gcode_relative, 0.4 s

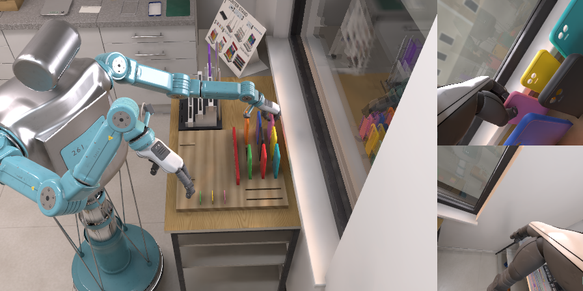R 538 -73 606, 0 0 -100, 100 0 0, 96, tips 15 -12 123, 21 106 124, 4 106 125. L 462 693 150, -10 24 -97, -86 -51 -4, 0, tips 17 -44 121, 22 -57 123, 4 -56 124. Base. Camera 989 -552 1466, -36 56 -75, 84 54 0

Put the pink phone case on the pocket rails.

T2 G91 G1 X-5.3 Y0.4 Z54.5 A1.6 B-1.8 C-0.3 S0.0
